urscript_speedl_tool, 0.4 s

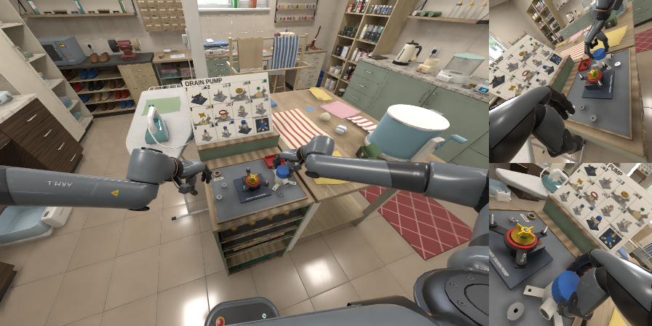R 173 534 479, -1 100 0, -54 0 84, 52, tips 17 14 124, 27 82 125, 6 82 124, -13 40 64. L -153 458 341, 0 100 1, -45 1 -89, 42, tips 17 -17 123, 26 -76 124, 6 -76 124, -13 -40 67. Base. Head -6 46. Camera 619, 0 71 70, 100 0 0

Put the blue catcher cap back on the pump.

speedl(in_tool([0.000, 0.000, 0.000, 0.00, 0.00, 0.00]), a=5) # right
rq_move(160) # right
set_thumb([0.000, 0.010, -0.002]) # right
set_index([0.000, -0.013, -0.002]) # right
set_middle([0.000, -0.015, -0.002]) # right
set_ring([0.000, 0.000, -0.011]) # right
speedl(in_tool([-0.005, 0.006, -0.001, 0.00, 0.00, 0.00]), a=5) # left
rq_move(144) # left
set_thumb([0.000, 0.000, 0.000]) # left
set_index([0.000, 0.000, 0.000]) # left
set_middle([0.000, 0.000, 0.000]) # left
set_ring([0.000, 0.000, 0.000]) # left
set_base([0.000, 0.000, 0.000])
set_head([0.00, 0.00])
